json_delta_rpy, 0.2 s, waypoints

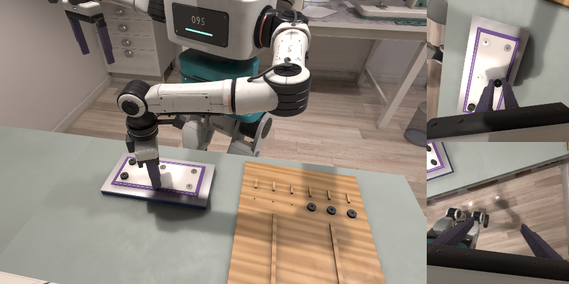R 299 -329 230, 0 0 -100, 0 -100 0, 128. L 490 95 47, -1 0 -100, 68 74 -1, 21. Base. Camera 766 479 587, -61 -42 -67, -57 82 0

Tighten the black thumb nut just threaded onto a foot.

{"right": {"position": {"x": 0.2, "y": -0.2, "z": -0.3}}, "left": {"position": {"x": -0.1, "y": -0.1, "z": 0.0}, "rotation": {"roll": 0.3, "pitch": -0.4, "yaw": -5.0}, "grip": 0.28}, "base": {"forward": -0.2, "left": 0.0, "turn_left": 0.0}}
